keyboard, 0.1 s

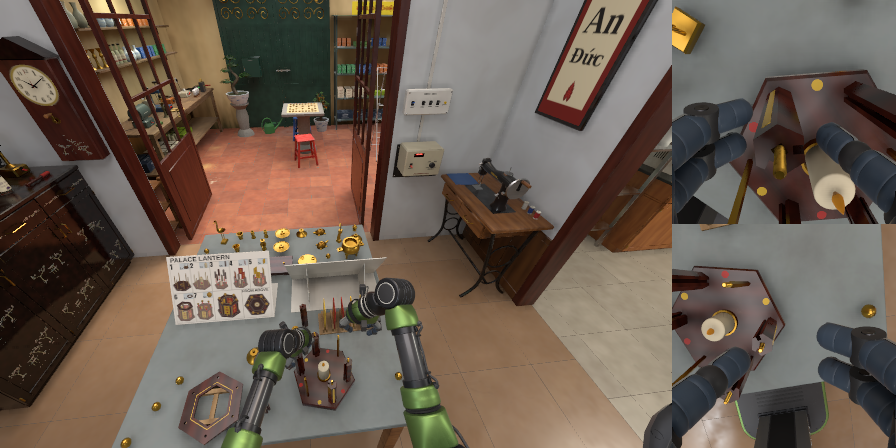R 73 743 433, 0 99 17, 100 0 2, 40, tips 0 -29 146, 12 28 146, -12 28 146. L -128 900 427, -10 99 12, 74 0 68, 40, tips 0 29 146, 12 -27 147, -12 -30 147. Base. Head -6 38. Camera 1841, 0 61 79, 100 0 0

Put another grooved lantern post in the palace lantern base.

L> z6 middle 0 1 0
